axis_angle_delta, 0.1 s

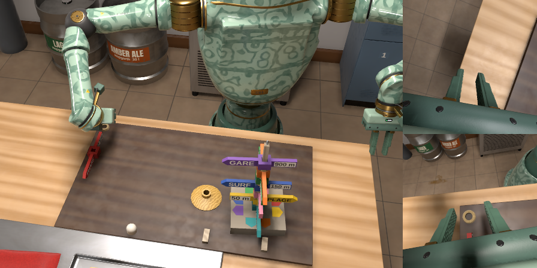R 217 -525 860, -70 10 -71, 13 99 1, 52. L 491 279 917, 34 -5 -94, -14 -99 0, 24. Base. Camera 1270 -294 1890, -67 6 -74, 9 100 -1

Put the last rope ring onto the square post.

right position: -0.7 -0.8 -0.7; rotation: -0.73 0.23 -0.64 0.6
left position: 0.0 0.0 0.0
base: 0.0 0.0 0.0
